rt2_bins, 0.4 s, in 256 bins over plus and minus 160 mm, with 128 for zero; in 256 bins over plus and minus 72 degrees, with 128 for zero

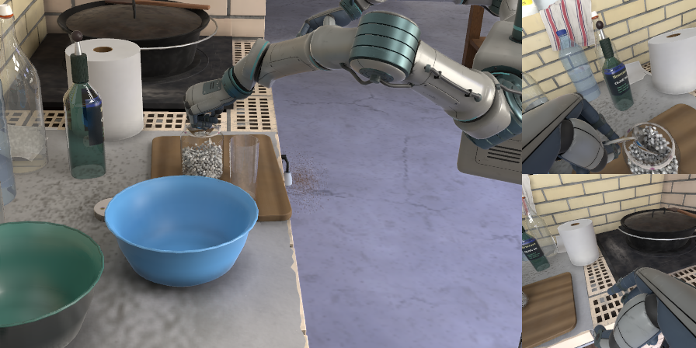R 567 -251 199, 1 69 -73, 98 -14 -12, 19, tips 15 28 122, 21 95 122, 5 29 74, -8 26 66, -19 29 67. L 640 204 165, 25 -29 -93, -90 -41 -11, 0, tips 14 -40 123, 21 -51 120, 5 -29 72, -9 -20 80, -19 -31 85. Camera -33 1489 792, 34 -82 -46, -92 -40 3

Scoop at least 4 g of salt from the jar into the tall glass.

0 128 128 128 128 128 128 203 128 128 128 128 128 128 128 128 128 128 128 128 128 128 128 121 138 134 105 114 130 255 128 128 128 128 128 128 128 128 128 128 128 128 128 128 128
